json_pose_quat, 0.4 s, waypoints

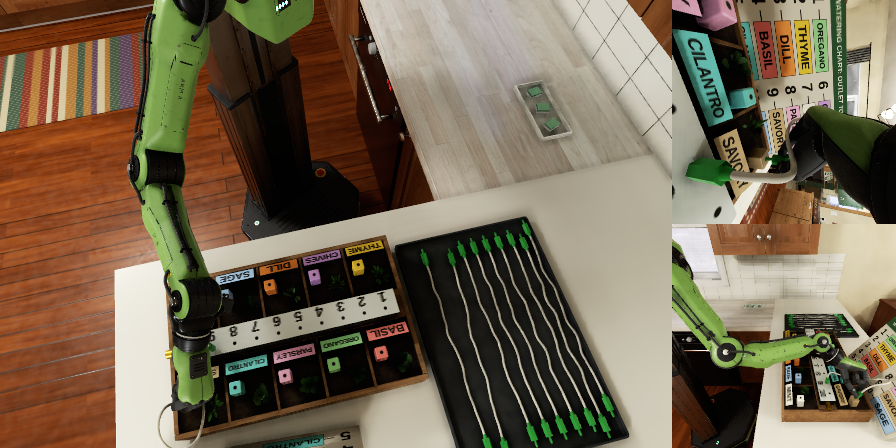R 523 -648 1048, -14 -67 -73, 97 -24 4, 1, tips 11 35 124, 17 57 126, 7 45 63, -10 43 56. Base. Camera 778 -454 1934, -33 28 -90, 68 74 -2
{"arm": {"position": [0.523, -0.648, 1.048], "rotation": [0.242, 0.735, 0.568, -0.281], "gripper": 0.001, "thumb": [0.011, 0.035, 0.124], "index": [0.017, 0.057, 0.126], "middle": [0.007, 0.045, 0.063], "ring": [-0.010, 0.043, 0.056]}, "base": [0.000, 0.000, 0.000]}

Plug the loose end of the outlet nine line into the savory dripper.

{"arm": {"position": [0.521, -0.644, 1.045], "rotation": [0.233, 0.754, 0.554, -0.265], "gripper": 0.000, "thumb": [0.015, 0.045, 0.121], "index": [0.018, 0.046, 0.122], "middle": [0.007, 0.044, 0.063], "ring": [-0.010, 0.042, 0.057]}}
